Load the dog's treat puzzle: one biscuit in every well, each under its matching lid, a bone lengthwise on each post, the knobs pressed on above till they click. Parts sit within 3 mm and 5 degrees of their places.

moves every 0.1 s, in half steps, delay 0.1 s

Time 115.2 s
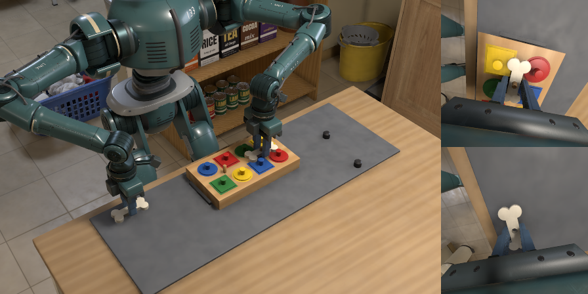C540 R440766499500600500558500418022e370688517 L529757542501600500556499417028e570689604

R503486501500500500490 L500486500
R505460502 L502462499
R521436509 L511440499500498500505
R543422519 L530434499500496500500
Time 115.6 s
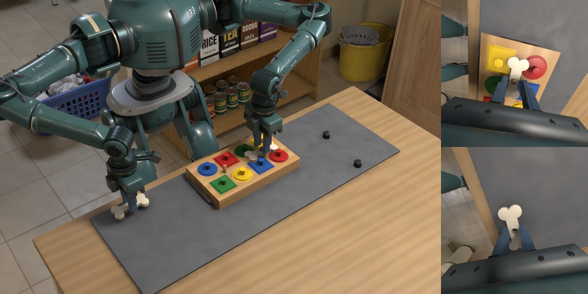C540 R441761500500600500558500418021e370687518 L529752542501600500556499417028e570687605

R571426529 L555446496500490500500e512470525
R589442535 L584470494500486500500
R599462541 L604488492500480500500
R604476543e596470471 L611498493500476500500
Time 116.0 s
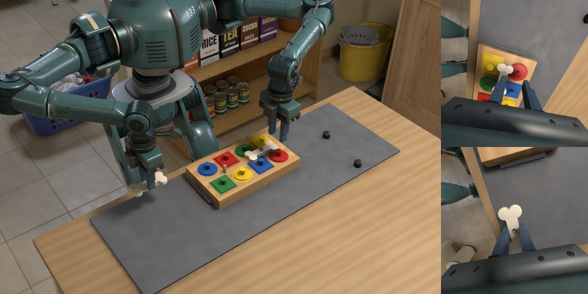C540 R456747506500600500558500418021e379681513 L542743541501600500562499422033e572682609

R607486543e608476476 L612500492500474500500
R607494543e609482482 L612502492500472500500
R607498543e609488489 L612506492500472500500
R604500543e609492498 L612510492501472497500
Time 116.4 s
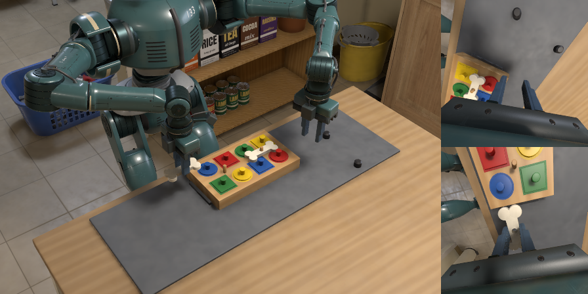C540 R478745516499600500558501418021e401676508 L566743540500600500576500435033e575684614

R601502542e604496506 L610516491501472497500
R595502538 L607526490500476500500
R574506530 L596540492500480500500
R547512519 L577556494499486498500
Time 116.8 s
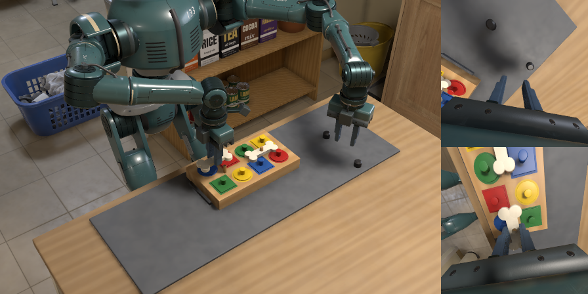C540 R498745524499600500558501418021e423675509 L588747539500600501587501451033e575687613

R524516510 L547558494499490498500
R507516505 L521550497
R500514500 L508536498
L502526499e498506497
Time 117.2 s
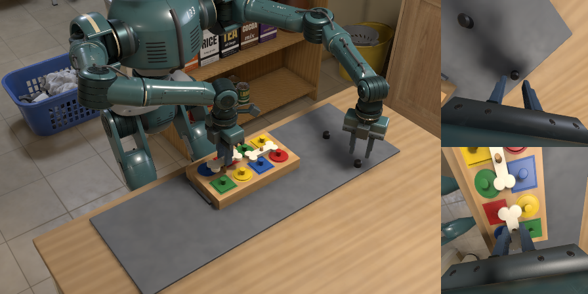C540 R503748526500600501558500418021e430677510 L597758538500600501590500456033e572693608

L499516498
hold
hold
hold
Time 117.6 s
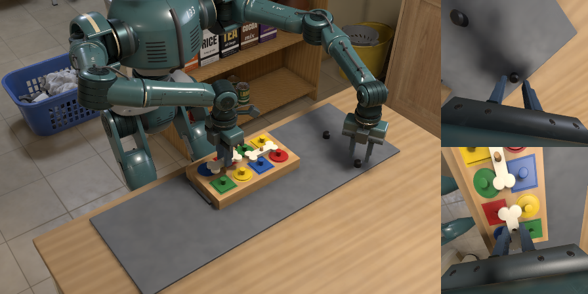C540 R502749526500600500558500418021e430677510 L597761538501600501590500456033e572695608

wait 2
R500508500
R500516500500502500500
R500520500
R500516500
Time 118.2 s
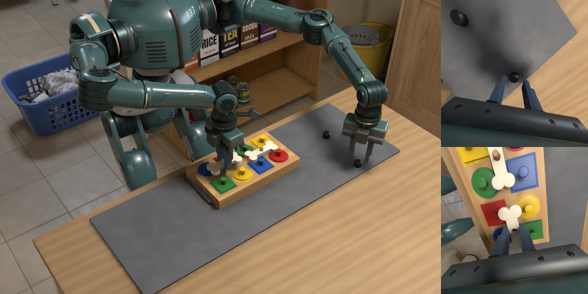C540 R503751526500600500557500418021e430678510 L597761538501600501590500456033e572694608

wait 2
R500500500
hold
R500502500 L500502500
R500508500 L500514500
